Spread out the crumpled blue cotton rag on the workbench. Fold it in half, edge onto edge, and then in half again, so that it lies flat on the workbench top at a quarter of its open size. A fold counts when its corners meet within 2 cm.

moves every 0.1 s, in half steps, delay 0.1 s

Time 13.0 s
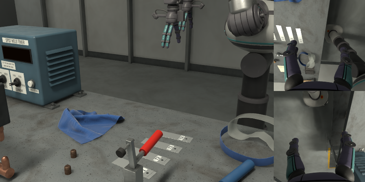C519 R549537539500600500445500416083t500450596i508549597m492549597e597478563 L528542479500600500555500584083t500550596i508451597m492451597e571470498

hold
R500504500 L500504500
R500516500e500516500 L500516500e500516500
R500530500e500532500 L500530500e502534499
R502542499e500542500 L500542500e500542500
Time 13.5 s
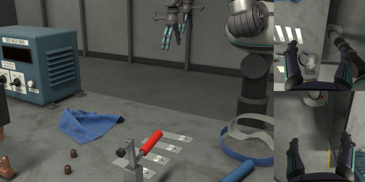C519 R549541539500600500446500416083t500450596i508549597m492549597e597482563 L528545479500600500554500584083t500550596i508451597m492451597e571474498

R502550499e498544501 L500550500e496542500
R500550500e498544501 L502550499e496542500
R500542500e500542500 L500542500e500542500
R500540500e500542500 L500540500e500542500
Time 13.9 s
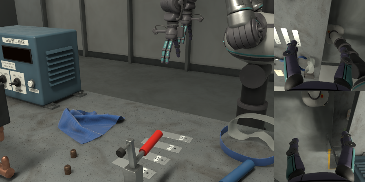C519 R549550539500600500446500416083t500450596i508549597m492549597e596489563 L528555479500600500555500584083t500550596i508451597m492451597e570481498

R500542500e500542500 L502542499e500542500
R500540500e500540500 L502540499e500542500
R500538500e502540499 L500538500e502540499
R500536500e502540499 L500536500e502540499
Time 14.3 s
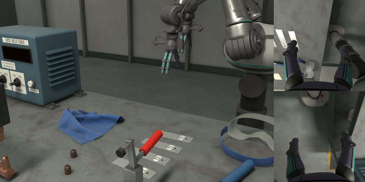C519 R549560539500600500446500416083t500450596i508549597m492549597e596500563 L528565479500600500555500584083t500550596i508451597m492451597e570492498

R500530500e503538501 L500530500e507540502
R502516499e504526500 L500516500e507528502
hold
hold
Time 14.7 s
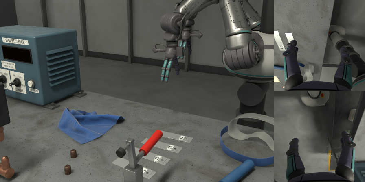C519 R549565539500600500445500416083t500450596i508549597m492549597e597506563 L528569479500600500554500584083t500550596i508451597m492451597e572498498

hold
hold
R500502500498500501500 L498502501
R495512493488500507500t500504500i500496500m500496500 L484508497500504500500t500496500i500504500m500504500
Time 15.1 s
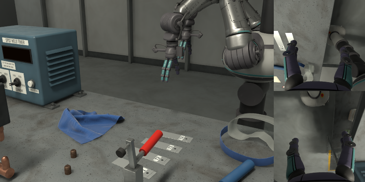C519 R549565539500600500446500416083t500450596i508549597m492549597e597506563 L528569479500600500555500584083t500550596i508451597m492451597e572498498

R491524486473500514500t500507500i500493500m500493500 L466512494500510500500t500493500i500507500m500507500
R486538480462502523500t500510500i500490500m500490500 L447518490500514500500t500490500i500510500m500510500
R482548475453502528500t500510500i500490500m500490500 L436522490500518500500t500489500i500511500m500511500
R481552471447502530500t500509500i500489500m500489500 L429526488500520500500t500491500i500511500m500511500
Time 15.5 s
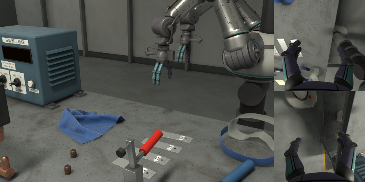C519 R547571535487597478447474419070t500459596i508540597m492540597e597508569 L519572477500600500561500579071t500542596i508459597m492459597e564499496

R481554471445502531500t500507500i500489500m500489500 L425528487500522500500t500493500i500511500m500511500
R480554469443502532500t500506500i500489500m500489500 L422528486500522500500t500495500i500511500m500511500
R478554470443502532500t500505500i500489500m500489500 L420526487501520502500t500495500i500511500m500511500
R478554470443502532500t500506500i500496500m500496500 L422526486501520502500t500494500i500512500m500512500
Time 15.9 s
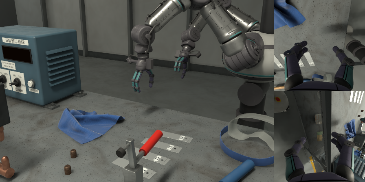C519 R542582528467574442457433440049t500467597i508528597m492528597e593519582 L502578474501600500573500568050t500533596i508472597m492472597e549505490

R480554469445502531500t500507500i500495500m500495500 L427526487500520500500t500492500i500511500m500511500
R483550470451502529500t500508500i500496500m500496500 L436522488500518500500t500492500i500505500m500505500
R484544474456502525500t500500499i500498499m500498499 L445518490501516502500t500492500i500504500m500504500
R488538479465502520500t500511497i500488497m500488497 L454516491501514502500t500493500
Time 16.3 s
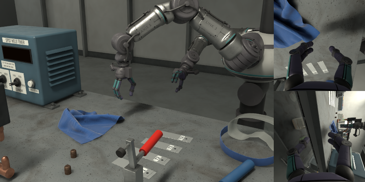C519 R537593521453537420474408472036t500475597i508522597m492522597e590551594 L487584472501600500582499557031t500525597i508483597m492483597e537516485

R490532485471502515500t500502500i500499500m500499500 L463512492500510500500t500494500
R494522489482500509500t500506500i500496500m500496500 L477508496500506500500t500498499i500502499m500502499
R499510496493500503500t500499501i500504501m500504501 L491502499t500491497i500507498m500507498
R502502499498500501500 L498500501t500497500i500501500m500501500
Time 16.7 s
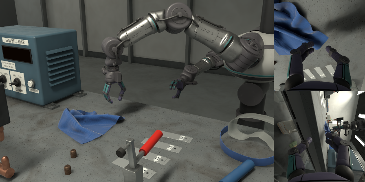C519 R535598518449518416483402489026t500480596i508517596m492517596e597581592 L480586471500600500586500552022t500519596i508485597m492485597e531523482

Rt500499500 Li500499500m500499500
hold
L502510499t500501500
L501528497
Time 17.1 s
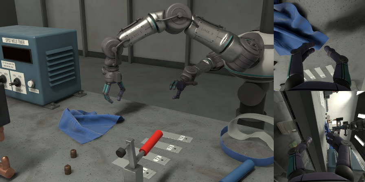C519 R535598518449518416483402490030t500479596i508520597m492520597e597582591 L480587471500600500586500552019t500516596i508485596m492485596e531524482

L501544497501500497500
L503552497
L503550497501500497500
L501542497
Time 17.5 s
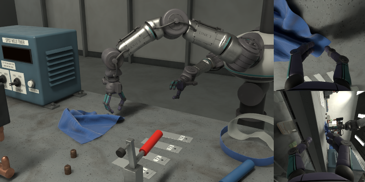C519 R535598518449518416483402490030t500479596i508520597m492520597e597582591 L481597470502600501586498552020t500516596i508485596m492485596e528529481

L501532497501502497500
L502524499
L500514500500500500500
Li500499501m500499501
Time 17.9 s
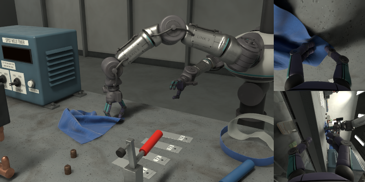C519 R535598518449518416483402489030t500479596i508520597m492520597e597582591 L481602470503600501586497551020t500516596i508486596m492485596e527532480

hold
Lt500498500
Lt500493498i500504500m500504500
L512506510t500488496i500508498m500508498
L529506526502502499500t500489496
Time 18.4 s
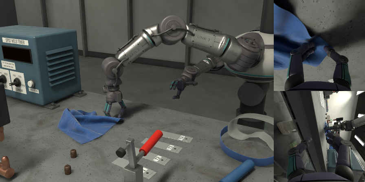C519 R535598518449518416483402490030t500479596i508520597m492520597e597582591 L481602470502600501586497551014t500513595i508487596m492487596e527532480

L542502538502504499500t500495499i500504500m500504500
L548500544499506498500t500500501i500500501m500500501
L552502547499506498500t500503502
L552502547502506499500
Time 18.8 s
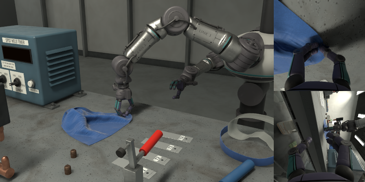C519 R535598518449518416483402490030t500479596i508520597m492520597e597582591 L491603479503600501588497548002t500506593i508493594m492493594e531524487

L551502545502506499500t500503502i500498502m500498502
L551504545500506500500
L552504547499506498500
L552504547499506498500t500502501
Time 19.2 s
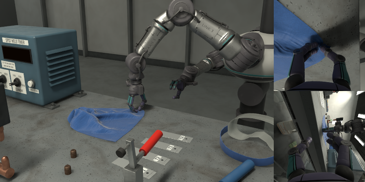C519 R535598518449518416483402489030t500479596i508520597m492520597e597582591 L500602488503600502590497544005t500508594i508492595m492492595e536519491

L552504547
L552504547502504499500
L546504543502506499500t500502501i500499501
L538504533m500499501
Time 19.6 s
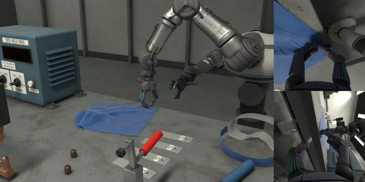C519 R535598518449518416483402490030t500479596i508520597m492520597e597582591 L512602499503600502592497540006t500509595i508491596m492491596e543514498

L525504521499502498500
L512504510
L503504503
hold
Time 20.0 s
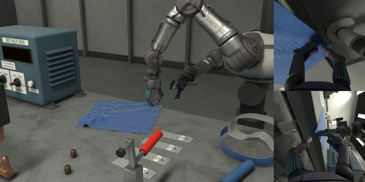C519 R535598518449518416483402490030t500479596i508520597m492520597e597582591 L515602501503600501592497539007t500510596i508492596m492491596e545513500

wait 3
R497500499 L500500500
R486506492500498500500 L499480498501490502500t500501500i500497501m500498501
R476510488500494500500 L497458493500478504500t500505500i500494501m500494501
R473514484500492500500 L494452477497458503500t500509500i500491500m500491500
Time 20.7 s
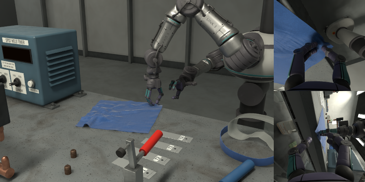C519 R533599517450518415484402489030t500479596i508520597m492520597e596584588 L515599501502600501590497544009t500511596i508490596m492490596e548511500

R468516482500492500500 L490460461499438503500t500509500i500492500m500491500
R463516482500492500500 L487474447501424502500i500494500
R465516481500492500500 L485486437500414500500
R474512482 L486490433499410498500
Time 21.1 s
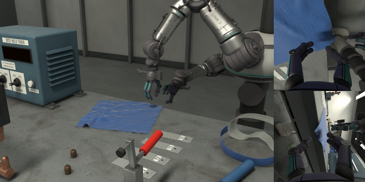C519 R526602513456517412485402488030t500479596i508520597m492520597e591587578 L513592492500600501558499581027t500520596i508482597m492481597e549509499

R483508483500498500500 L485490431500410500500
R488504485500498500500 L483492432498412501500
R489504487 L483494432498412501500
R489504487 L481498432500410500500
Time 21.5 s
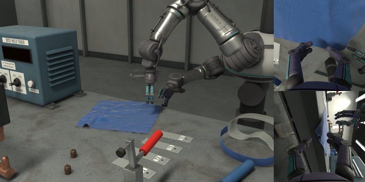C519 R523604510458517411485402488030t500479596i508520597m492520597e589587574 L510590479500600501503499600028t500520596i508481597m492481597e546510497

R493502486 L479502433500410500500
R494502485 L479504431500412500500
R493502486 L479504431500412500500
R493502486 L478504436500416500500
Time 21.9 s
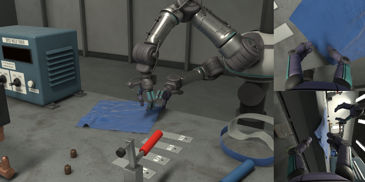C519 R521605507458517411485402488030t500479596i508520597m492520597e587587570 L505591464499600500439499579028t500520596i508481597m492481597e539515493

R494502485 L480504441500422500500
R494502485 L485502454500438500500
R494502485 L490502467500458500500
L496500482500478500500
